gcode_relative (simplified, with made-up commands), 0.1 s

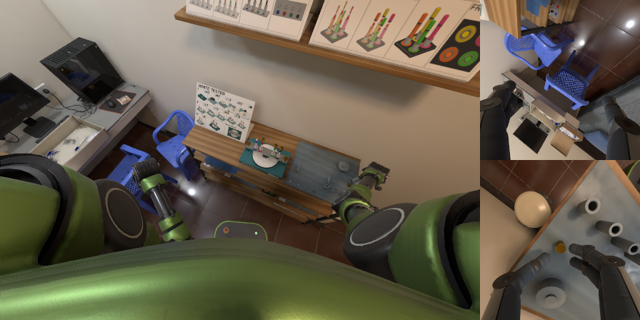R 454 -660 66, -2 5 -100, -42 91 6, 28, tips 0 -23 146, 12 22 147, -12 22 147. L 327 460 224, 42 39 -82, -90 5 -44, 126, tips 0 75 145, 12 -74 147, -12 -74 147. Base. Camera 95 4 989, 44 4 -90, 8 -100 0

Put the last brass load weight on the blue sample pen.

T1 G91 G1 X-0.1 Y0.1 Z-4.6 A0.0 B0.0 C0.0 S27.6
